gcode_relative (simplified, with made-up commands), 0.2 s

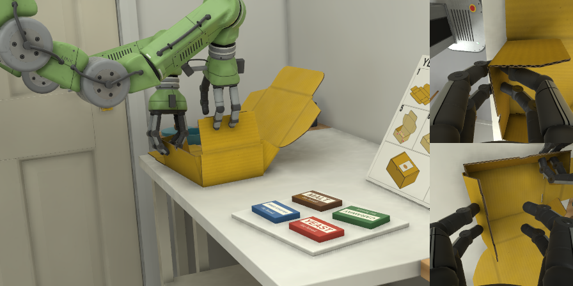R 527 -66 152, -1 30 -95, 1 95 30, 59, tips 18 -37 147, 18 38 147, -18 38 146, -18 -37 146. L 439 88 52, -13 -19 -97, 99 0 -13, 0, tips 19 3 144, 18 -9 146, -18 -7 147, -18 5 144. Base. Camera 10 -1593 467, 30 92 -23, 94 -33 -7

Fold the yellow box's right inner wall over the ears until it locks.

T1 G91 G1 X2.0 Y21.2 Z-10.5 A0.7 B-0.2 C0.0 S57.6
T2 G91 G1 X0.0 Y0.0 Z0.0 A0.0 B0.0 C0.0 S0.2
